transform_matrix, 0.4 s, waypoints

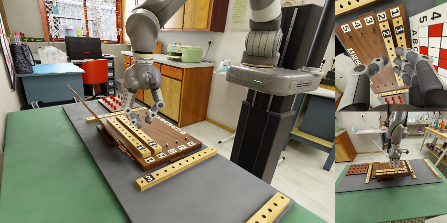R 606 12 113, 0 0 -100, 98 -17 0, 14, tips 0 -20 176, 30 17 178, 0 17 178, -30 17 178. Camera 817 528 362, -47 -80 -37, -87 49 6
matrix: 0.175 0.985 0.005 0.606 0.985 -0.175 0.004 0.012 0.004 0.004 -1.000 0.113; gripper: 0.014; thumb: 0.000 -0.020 0.176; index: 0.030 0.017 0.178; middle: 0.000 0.017 0.178; ring: -0.030 0.017 0.178

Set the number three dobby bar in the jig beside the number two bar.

matrix: 0.573 0.819 0.000 0.587 0.819 -0.573 0.001 0.069 0.001 0.000 -1.000 0.113; gripper: 0.013; ring: -0.030 0.018 0.178
